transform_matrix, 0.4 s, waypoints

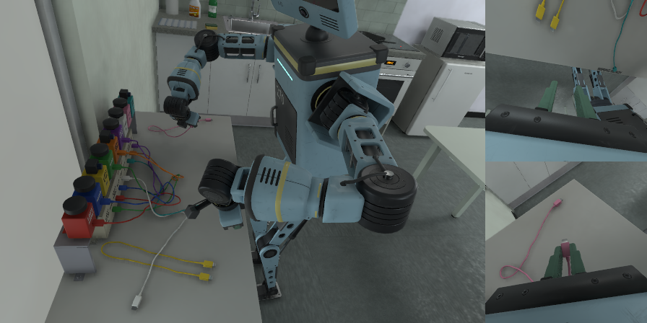R 400 -240 93, -33 -60 -73, -87 50 -1, 15. L 316 392 199, -32 -28 -91, 4 -96 29, 34. Base. Camera 464 895 798, -21 -76 -62, -98 17 13
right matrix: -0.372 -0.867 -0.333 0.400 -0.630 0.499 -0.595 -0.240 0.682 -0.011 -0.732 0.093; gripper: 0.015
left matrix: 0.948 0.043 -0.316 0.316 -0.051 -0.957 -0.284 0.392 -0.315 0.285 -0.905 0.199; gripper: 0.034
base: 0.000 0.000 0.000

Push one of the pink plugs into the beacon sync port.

right matrix: -0.027 -1.000 -0.012 0.457 -0.734 0.028 -0.679 -0.186 0.679 -0.010 -0.734 0.112; gripper: 0.000
left matrix: 0.948 0.043 -0.316 0.316 -0.051 -0.957 -0.285 0.392 -0.315 0.286 -0.905 0.199
